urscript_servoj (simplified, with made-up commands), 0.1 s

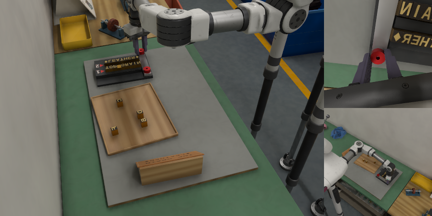R joints -11 95 99 102 87 80 159, 632 -321 51, 0 -1 -100, 93 36 0, 26. Torso joints 627. Base. Camera 822 780 772, -17 -71 -68, -96 26 -3
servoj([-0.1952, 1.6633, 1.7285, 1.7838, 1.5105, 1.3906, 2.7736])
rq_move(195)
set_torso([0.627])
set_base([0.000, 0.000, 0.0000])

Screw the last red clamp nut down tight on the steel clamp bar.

servoj([-0.1950, 1.6612, 1.7270, 1.7828, 1.5113, 1.3929, 2.8876])
rq_move(255)
